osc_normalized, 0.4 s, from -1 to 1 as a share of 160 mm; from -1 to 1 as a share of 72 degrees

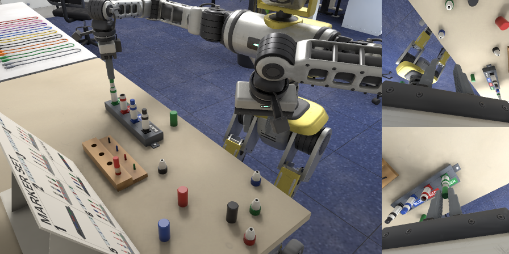R 310 -449 145, 0 0 -100, -51 -86 0, 13. L 334 123 209, -31 -22 -92, 58 -82 0, 35. Base. Camera 854 387 601, -62 -54 -57, -66 75 1

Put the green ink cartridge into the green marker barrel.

[0.000, 0.001, -0.182, 0.000, 0.000, 0.000, 0.87, 0.000, 0.000, 0.000, 0.000, 0.000, 0.000, 0.35, 0.000, 0.000, 0.000]
